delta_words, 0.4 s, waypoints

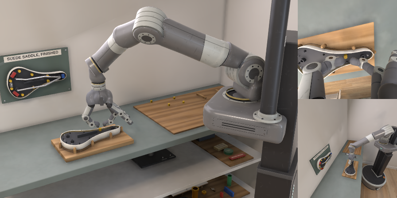R -212 731 1531, 1 100 1, 96 -1 28, 12, tips 0 -19 158, 30 125 157, 0 16 160, -30 124 157. Base. Camera 803, 0 37 93, 100 1 0

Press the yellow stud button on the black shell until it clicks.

R right 12 down 10 away 3 tipright 2 open 1t500500500i500500500m500500500r500500500 B500500500
